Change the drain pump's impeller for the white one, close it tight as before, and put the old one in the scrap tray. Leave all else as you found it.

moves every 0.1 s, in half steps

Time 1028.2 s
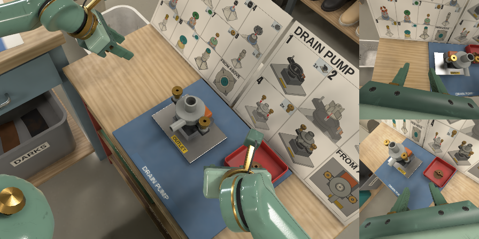C559 R528666316501584554600500499050e569628227 L468665394552581526545500411050e370635364

hold
hold
hold
hold
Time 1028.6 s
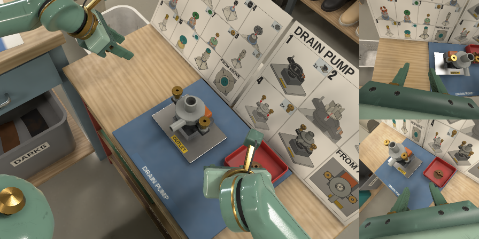C559 R528666316501584554600500499050e569628227 L468665394552581526545500411050e370635364

done
